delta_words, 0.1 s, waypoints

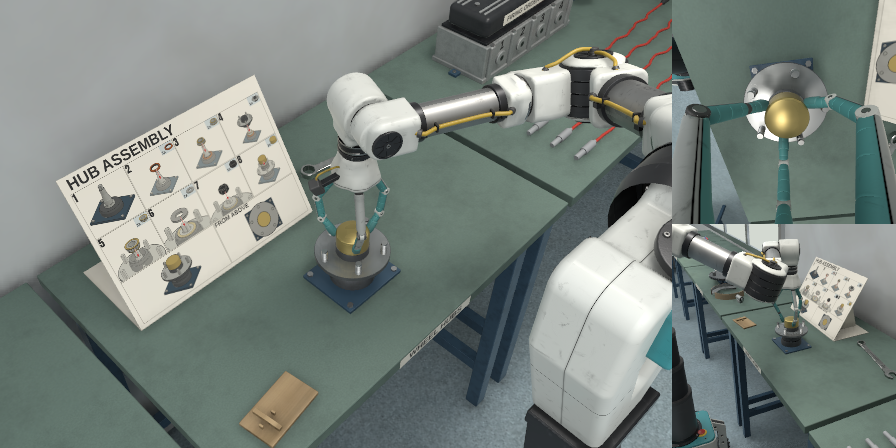R 30 931 869, -1 100 1, -15 -1 99, 54, tips 0 -29 197, 31 19 198, -31 17 199. Base. Camera 1043, 0 72 70, 100 0 0

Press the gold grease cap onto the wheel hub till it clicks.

R up 2 ccw 1 close 14t500541484i446468474m556468473 B500500500
